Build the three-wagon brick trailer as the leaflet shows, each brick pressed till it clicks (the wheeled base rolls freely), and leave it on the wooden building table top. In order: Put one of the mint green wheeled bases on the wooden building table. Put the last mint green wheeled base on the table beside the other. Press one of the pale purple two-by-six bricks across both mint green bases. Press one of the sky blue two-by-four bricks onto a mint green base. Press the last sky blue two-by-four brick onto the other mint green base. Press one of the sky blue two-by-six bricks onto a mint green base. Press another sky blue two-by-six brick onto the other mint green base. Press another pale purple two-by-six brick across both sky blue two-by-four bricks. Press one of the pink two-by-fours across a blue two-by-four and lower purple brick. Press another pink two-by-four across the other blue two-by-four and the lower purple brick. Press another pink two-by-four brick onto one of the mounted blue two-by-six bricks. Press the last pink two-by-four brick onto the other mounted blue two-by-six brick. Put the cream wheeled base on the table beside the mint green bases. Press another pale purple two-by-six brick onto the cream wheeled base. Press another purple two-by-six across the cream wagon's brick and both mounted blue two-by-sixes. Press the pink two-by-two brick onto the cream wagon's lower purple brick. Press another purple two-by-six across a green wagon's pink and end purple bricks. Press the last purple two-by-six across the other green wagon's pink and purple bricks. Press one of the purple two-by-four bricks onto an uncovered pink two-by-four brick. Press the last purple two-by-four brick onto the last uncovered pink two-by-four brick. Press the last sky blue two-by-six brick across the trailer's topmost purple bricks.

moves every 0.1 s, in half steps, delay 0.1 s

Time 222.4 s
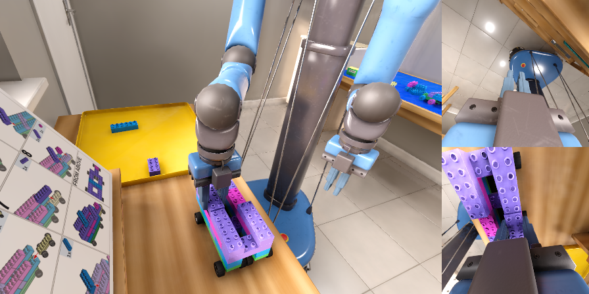C534 R506598336500600500408500461031e520542415 L581597351500600500427500568012e620559417

R499512504501500501500
R500520508
R501528510503500500500
R501536510504500499500
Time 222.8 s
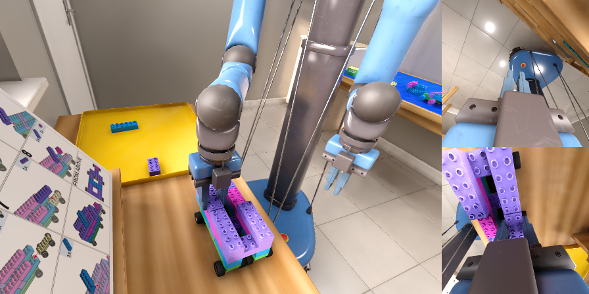C534 R506599337499600500408499461031e520542415 L581597351500600500427500568012e620558417

R503532509
hold
hold
hold
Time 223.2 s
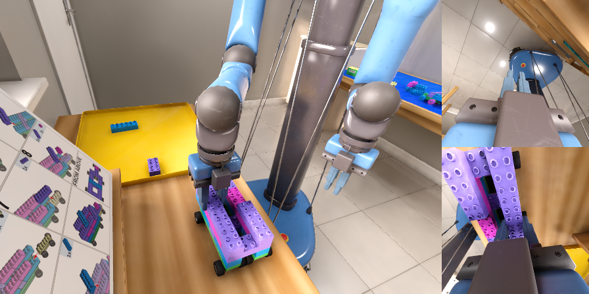C534 R506599337500600500408500461031e520542415 L581597351500600500427500568012e620558417

hold
hold
R501516504
R500502500501500499510
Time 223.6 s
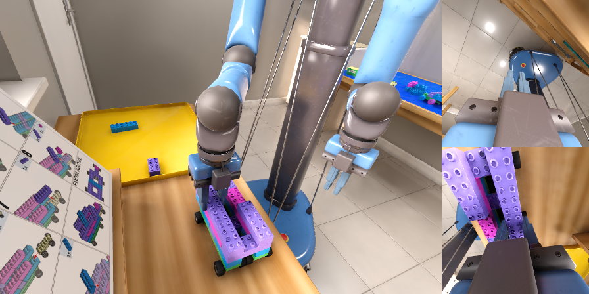C534 R506599337500600500408500461031e520542415 L581597351500600500427500568012e620559417

R501500499
R501498499500500500500
hold
hold
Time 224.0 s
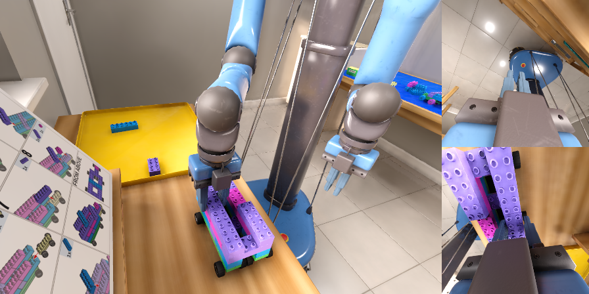C534 R506599336500600500408500461041e520542415 L581597351500600500427500568012e620559417

hold
R500498500
R500478500
R496458504500500500511
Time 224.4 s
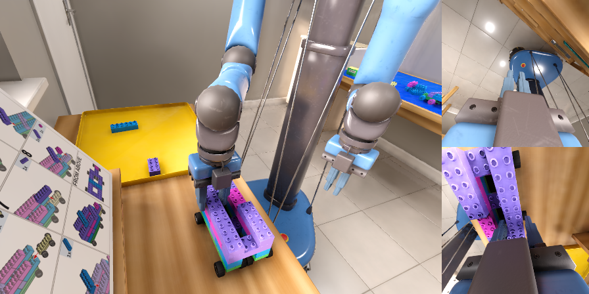C534 R506596336500600500408500461041e520542415 L580597351500600500427500568012e620559417

R478460524
R455474546
R438490563
R431506573500502500500
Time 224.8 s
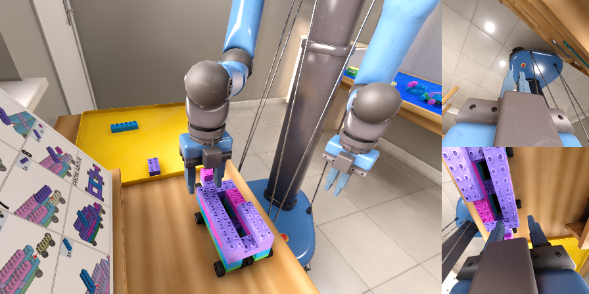C534 R497591345500600500408500461052e517546422 L581597351500600500427500568012e620559417

R428516575500504500500
R430520574
R431522573501502501500
R431526573501504501500
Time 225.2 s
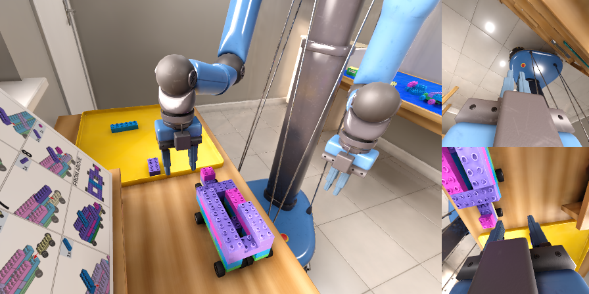C534 R482595362500600500407500463052e513552434 L581597351500600500427500568012e620559417

R430528571
R433530568500502500500
R444530560500502500500
R454528547501502501500
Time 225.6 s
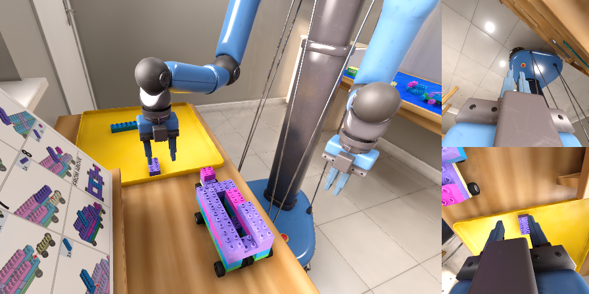C534 R467601377500600499406500465052e511555443 L580597351500600500427500568012e620559417

R466526536501502501500
R474522525
R488512514
hold
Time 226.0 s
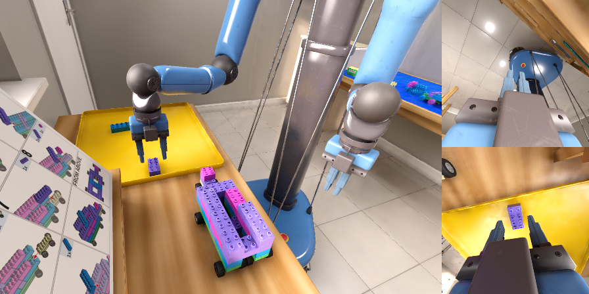C534 R461606383500600500406500466052e510556446 L581597351500600500427500568012e620559417

R500500500
hold
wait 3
R500512500
R500524500
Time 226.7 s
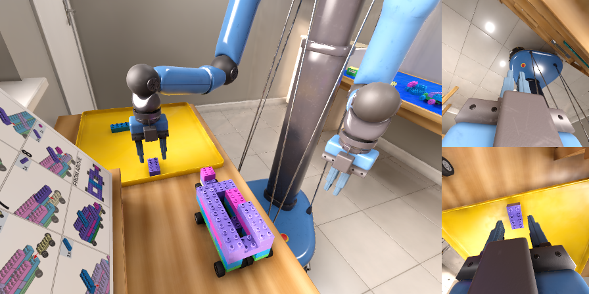C534 R461608383500600500406500466052e510556446 L581597351500600500427500568012e620559417

R500532500
R500534500
R500528500
R500520500
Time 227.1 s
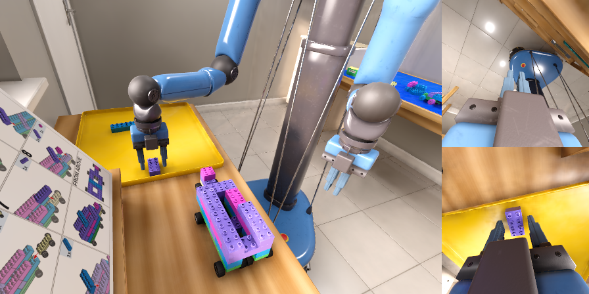C534 R461614383500600500406500466052e510556446 L580597351500600500427500568012e620559417

R500510500
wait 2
R500498500500500500460
R500500500500500500460
R500500500500500500460
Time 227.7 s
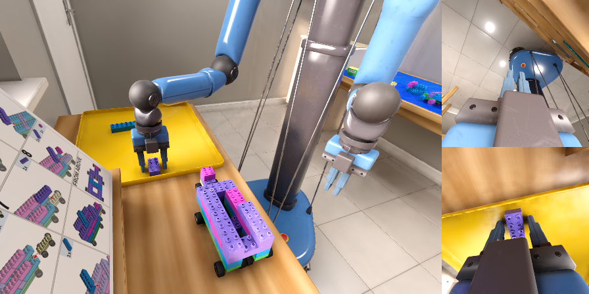C534 R461615383500600500406500466052e510556446 L581597351500600500427500568012e620559417

hold
R500498500500500500460
R500498500500500500469
hold
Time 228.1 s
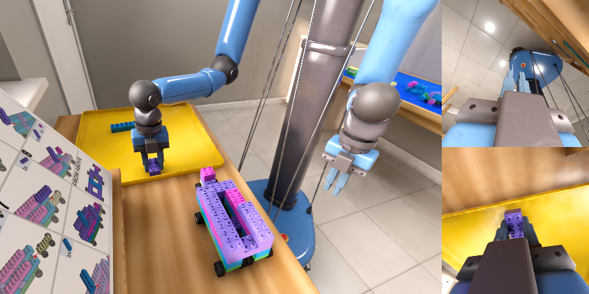C534 R461615383500600500406500466031e510556446 L581597351500600500427500568012e620559417

hold
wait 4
R501472501
R504444499
R521438485
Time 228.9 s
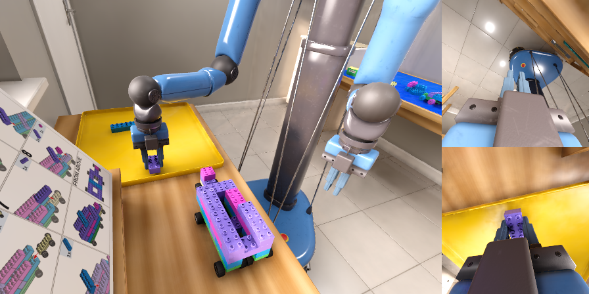C534 R462609383500600500406500466031e510556446 L580597351500600500427500568012e620559417

R543448472
R561456460
R573464452
R577470447500498497500
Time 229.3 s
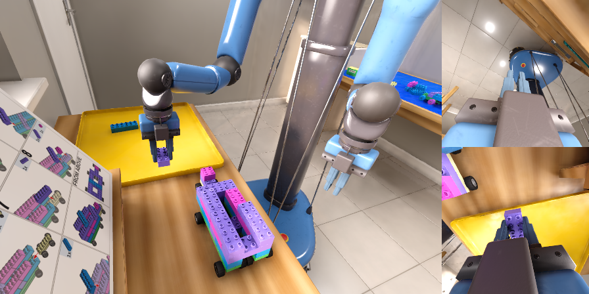C534 R474599374499600500406499466031e513556442 L581597351500600500427500568012e620559417

R577474447500496497500
R580476447
R583478447500498500500
R581480446500496500500
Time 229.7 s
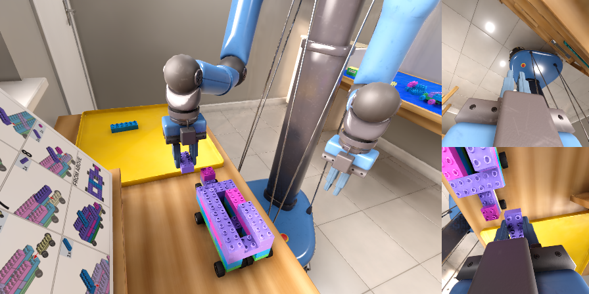C534 R492594363500600500407500464031e517554436 L580597351500600500427500568012e620559417

R580484447
R579486446499498499500
R576488449
R567492457499498499500
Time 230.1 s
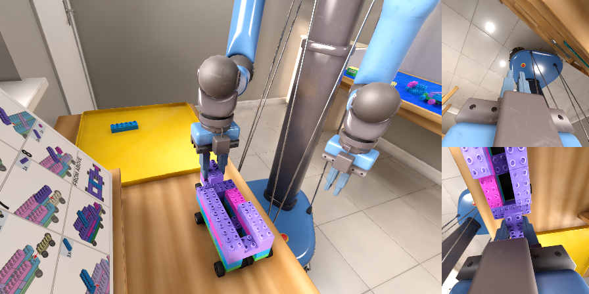C534 R510591351500600500407500462031e522550427 L581597351500600500427500568012e620559417

R556498463
R544502471500498500500
R533504479
R517504489
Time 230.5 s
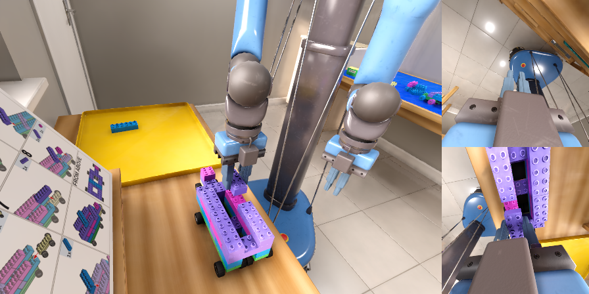C534 R521591343500600500408500461031e526547422 L581597351500600500427500568012e620559417

hold
hold
hold
hold
